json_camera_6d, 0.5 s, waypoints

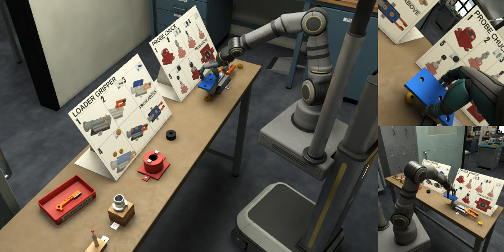R 90 -204 1642, 0 74 67, -88 -32 35, 53, tips 13 5 105, 18 70 105, 3 71 105. Base. Camera 1048, 1 -74 -67
{"arm": {"position": [0.090, -0.204, 1.642], "rotation": [-0.470, 0.591, -0.655, -0.882, -0.319, 0.346], "gripper": 0.053, "thumb": [0.013, 0.005, 0.105], "index": [0.018, 0.070, 0.105], "middle": [0.003, 0.071, 0.105]}, "base": [0.000, 0.000, 0.000]}

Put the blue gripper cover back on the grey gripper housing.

{"arm": {"position": [0.144, -0.272, 1.727], "rotation": [-0.462, 0.594, -0.658, -0.887, -0.314, 0.339], "gripper": 0.038, "thumb": [0.014, 0.022, 0.104], "index": [0.018, 0.059, 0.104], "middle": [0.003, 0.065, 0.104]}, "base": [0.000, 0.000, 0.000]}
